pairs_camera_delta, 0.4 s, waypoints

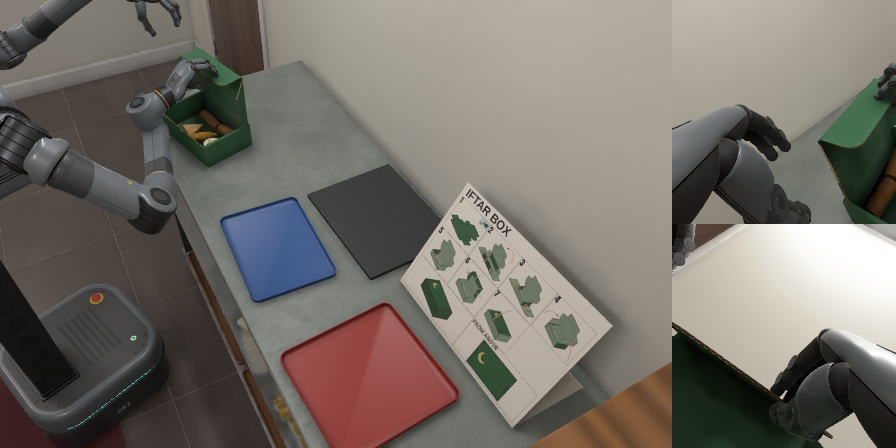R -360 -424 1631, 67 -18 72, 29 -83 -48, 5, tips 16 34 123, 24 55 126, 6 55 124, -13 54 122. L -510 -587 1719, 34 75 57, -93 37 7, 60, tips 17 -9 124, 27 -85 125, 6 -85 125, -16 -85 121. Base. Camera 1128, 0 -69 -73

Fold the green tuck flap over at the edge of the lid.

R: position x=-4 y=+14 z=+12 rotation rx=-4.5 ry=-3.5 rz=+3.2 grip=+37 thumb thumb_x=+1 thumb_y=-14 thumb_z=+1 index index_x=+3 index_y=+24 index_z=-4 middle middle_x=+0 middle_y=+23 middle_z=+0 ring ring_x=-2 ring_y=+22 ring_z=-2 | L: position x=+1 y=+1 z=+0 rotation rx=+0.0 ry=+0.0 rz=+0.0 grip=-1 thumb thumb_x=+0 thumb_y=+0 thumb_z=+0 index index_x=+0 index_y=+0 index_z=+0 middle middle_x=+0 middle_y=+0 middle_z=+0 ring ring_x=+0 ring_y=+0 ring_z=+0 | base forward=+0 left=+0 turn_left=+0.0
